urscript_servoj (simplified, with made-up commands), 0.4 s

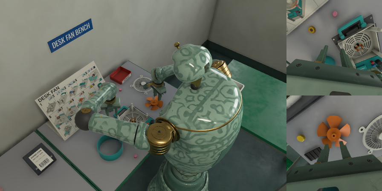R joints 53 44 -69 118 96 -117 31, 381 -186 62, 0 -2 -100, 97 -25 0, 34. L joints 99 27 -112 95 113 -81 47, 483 124 110, 0 1 -100, -70 -72 0, 40. Torso joints 329. Base. Camera -191 639 1231, 42 -50 -76, -77 -64 0
right: servoj([0.9234, 0.7676, -1.1971, 2.0679, 1.6837, -2.0383, 0.5375])
right: rq_move(176)
left: servoj([1.7239, 0.4721, -1.9607, 1.6614, 1.9650, -1.4223, 0.8239])
left: rq_move(163)
set_torso([0.329])
set_base([0.000, 0.000, 0.0000])

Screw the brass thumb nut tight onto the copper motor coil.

right: servoj([0.9245, 0.7663, -1.1980, 2.0664, 1.6850, -2.0398, 0.5384])
left: servoj([1.7233, 0.4780, -1.9557, 1.6440, 1.9734, -1.4268, 0.8011])
set_base([0.000, 0.000, 0.0012])
